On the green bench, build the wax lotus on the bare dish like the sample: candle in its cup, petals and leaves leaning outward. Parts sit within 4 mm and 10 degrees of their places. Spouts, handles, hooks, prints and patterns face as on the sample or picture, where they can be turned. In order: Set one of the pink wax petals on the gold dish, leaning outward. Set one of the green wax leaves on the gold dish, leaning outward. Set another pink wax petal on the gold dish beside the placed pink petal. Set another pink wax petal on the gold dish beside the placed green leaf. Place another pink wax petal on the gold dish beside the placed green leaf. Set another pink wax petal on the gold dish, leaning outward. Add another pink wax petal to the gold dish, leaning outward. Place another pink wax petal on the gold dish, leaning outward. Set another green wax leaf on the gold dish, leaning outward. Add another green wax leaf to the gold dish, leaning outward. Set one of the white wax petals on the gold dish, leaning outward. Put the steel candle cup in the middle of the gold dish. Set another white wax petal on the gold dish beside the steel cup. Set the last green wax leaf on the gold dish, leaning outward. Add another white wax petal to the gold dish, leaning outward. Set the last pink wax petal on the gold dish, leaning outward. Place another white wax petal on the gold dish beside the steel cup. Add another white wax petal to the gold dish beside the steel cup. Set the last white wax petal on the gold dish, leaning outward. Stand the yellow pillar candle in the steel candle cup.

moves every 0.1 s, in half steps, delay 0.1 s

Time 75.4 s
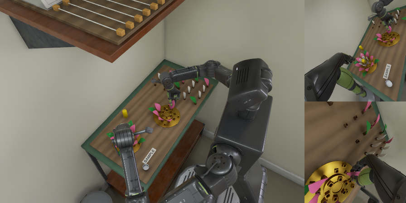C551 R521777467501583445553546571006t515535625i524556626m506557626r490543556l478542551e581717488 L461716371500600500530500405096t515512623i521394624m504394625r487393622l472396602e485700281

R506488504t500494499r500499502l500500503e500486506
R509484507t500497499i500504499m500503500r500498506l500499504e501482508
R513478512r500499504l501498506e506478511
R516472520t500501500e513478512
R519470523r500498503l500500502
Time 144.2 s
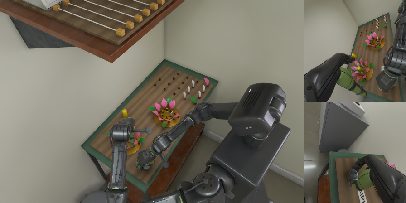C551 R478785361501600497404500472031t515523625i524569625m506569625r490540566l479540559e560731419 L465716377501600500501500400096t515512623i521394624m504394625r487393622l472396602e462700285

R502486499r500500497
R503482500i499492498m500493498r500500497l501501498
R506472508l501501498
R510462520500498500500r500500497l501501498
R517444540500496500500r500500497l500500498
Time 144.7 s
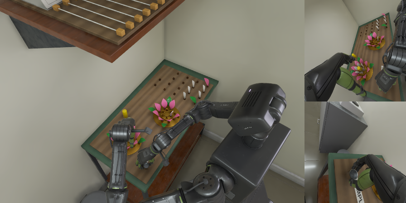C551 R479780363501600497404500472029t515524624i524568625m506568625r490540561l479540555e560729420 L465716377501600500501500400096t515512623i521394624m504394625r487393622l472396602e462700285

R523432553500496500500e515462554
R523442553t501514497r500501497l500500498
R519454548500498500500
R519462546
R521464547500498500500r499501499l500501499
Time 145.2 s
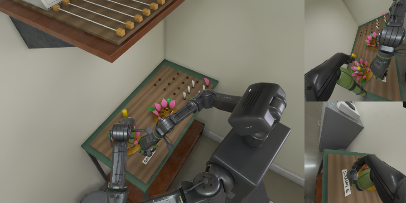C551 R483766376500600497405499469029t515524624i524568625m506568625r490541557l479541552e565722433 L465716377501600500501500400096t515512623i521394624m504394625r487393622l472396602e462700285

R527468565500496500500
R534472585499496498500
R537484592499496498500i499493499r500502499
R537494592500496500500
R538498589500494500500e559482538
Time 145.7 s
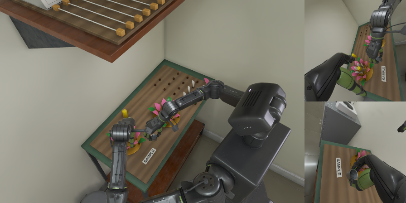C551 R490760395500600497406499467029t516524624i524568625m506568625r490542556l478542551e577717445 L465716377501600500501500400096t515512623i521394624m504394625r487393622l472396602e462700285

R537498592e558480534
R534498592500496500500
R536498591500496500500
R537500592502496499500
R536500591500496500500
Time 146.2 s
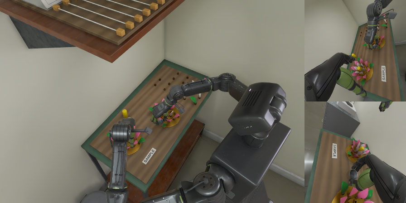C551 R500760423500600497407499463029t516524624i524568626m506568625r490543556l478542551e593712454 L465716377501600500501500400096t515512623i521394624m504394625r487393622l472396602e462700285

R536504591500496500500
R536512588500496500500
R532528579500496500500
R528544567502496499500
R519554546502496499500
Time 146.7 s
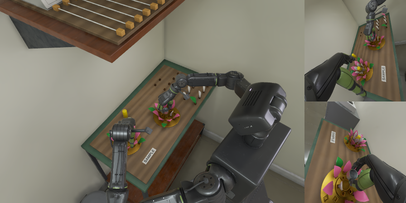C551 R509765447500600497409499459029t516524624i524568626m506568625r490543556l478542551e604712456 L465716377501600500501500400096t515512623i521394624m504394625r487393622l472396602e462700285

R511554527500496500500
R506542511500496500500
R504522502
R502508499
hold
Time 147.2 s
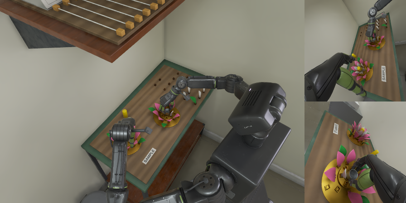C551 R511776452500600498410499457029t516524624i524568626m506568625r490543556l478542551e604717454 L465716378501600500501500400096t515512623i521394624m504394625r487393622l472396602e462700285

hold
hold
R502500499500500503500
R502502499500500507500
R503504498500500507500
R503506498
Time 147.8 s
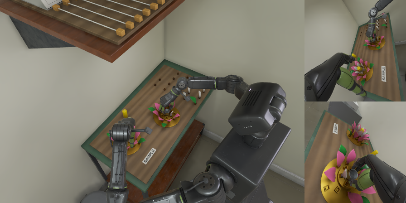C551 R510777452497600498410496457029t516524624i524568626m506568625r490543556l478542551e605718454 L465716377501600500501500400096t515512623i521394624m504394625r487393622l472396602e462700285

R502506499e494498502
R502506499
R502506499
R502506499
R502504499
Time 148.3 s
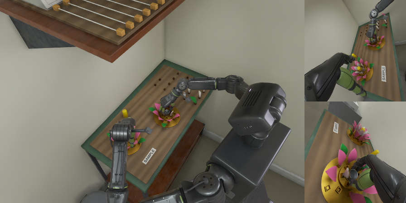C551 R510779452496600498410496457029t516524624i524568626m506568625r490543556l478542551e605718454 L465716377501600500501500400096t515512623i521394624m504394625r487393622l472396602e462700285

hold
hold
hold
Rt500507499i499496499m500497499
Rt499500500i500499500m500499500
R503498500t500498500i500502500m500502500
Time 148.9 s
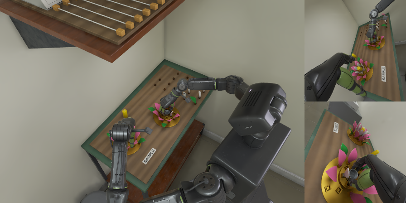C551 R510780452496600498410495457030t516524624i524568626m506568625r490543556l478542551e605718454 L465716377501600500501500400096t515512623i521394624m504394625r487393622l472396602e462700285

R503496500t500496500i500504500m500504500
R503492500t500494500i500508500m500508500r500499502l500499502
R502486499i499507500r500496503l500498504
R502482499t499498500i499504500m500504500r500499505l500499503
R502478499500498500500r500499503l501498503
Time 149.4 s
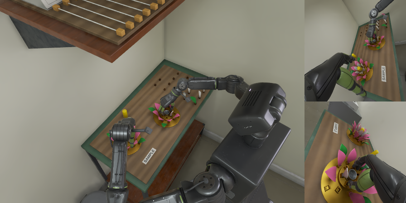C551 R510778452496600498410496457044t516517624i524577626m507576625r490541558l478540554e605718454 L465716378501600500501500400096t515512623i521394624m504394625r487393622l472396602e462700285

R502474499i500499500r500501505l501498503
R502470499500502500500r500499505l501499503
R506470505500508500500r500499505
R512468513500512497500r500500502l500500501
R521468524501522494500r500500501l500500501
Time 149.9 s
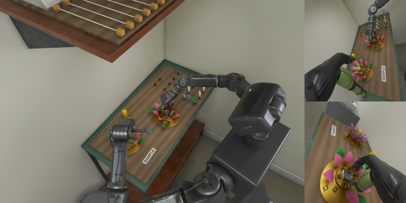C551 R511771453497600498408496460044t515517624i524576626m507577625r490540566l479539558e607715455 L465716377501600500501500400096t515512623i521394624m504394625r487393622l472396602e462700285

R531470537502532493500t500506500i500493499m500495500l500501501
R540480550502536493500t500512500i500488499m500488500
R546492558501536492500t500508500i500495500m500492500
R549498561500536490500i500498500m500499500e529480505
R551498564500536490500t500502500i500497500m500497500
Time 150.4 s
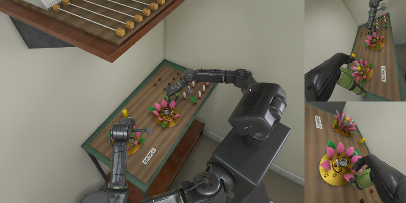C551 R521766466504600499401504489026t515527624i524568625m507567625r490540566l479539559e615710457 L465716377501600500501500400096t515512623i521394624m504394625r487393622l472396602e462700285

R549498565501536492500i500498500m500498500
R550498563501536492500t501508498i499496499m500494499r500500498l500500498
R547498559498536491500t500502500i500499500m500499500r499500500l501500500
R543498557498536491500t500506498i500497499m500497499r500500499l501500500
R536498548498536491500t500499500i500501500m499500500r500500501l500500501
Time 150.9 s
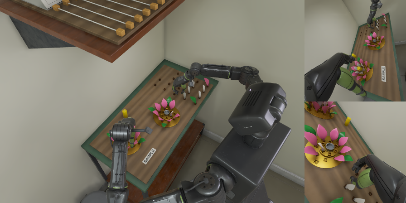C551 R534767484512599495404513523018t516531624i523564625m507564625r490540565l479539558e622706458 L466716378501600500501500400096t515512623i521394624m504394625r487393622l472396602e462700285

R528500537497536492500t500505499i500498500m500497499r500500499l500500499
R518510521497536492500t500498501i500502501m500501501r500500501l500500501
R510520510497532492500t500502500i500499500m500499500r500500499l500500499
R504520502498520494500t499495501i500501500m500502501r500500501l500500501
R500514500499510498500
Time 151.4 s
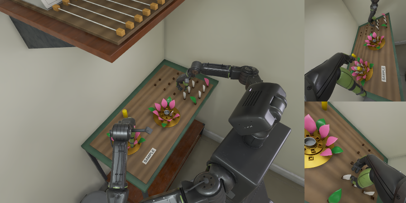C551 R540770491518598487417522552015t515534623i524564625m506563625r490540565l478539558e622706458 L465716378501600500501500400096t515512623i521394624m504394625r487393622l472396602e462700285

R500508497500504500500t500496501
hold
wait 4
R500496497
hold
hold
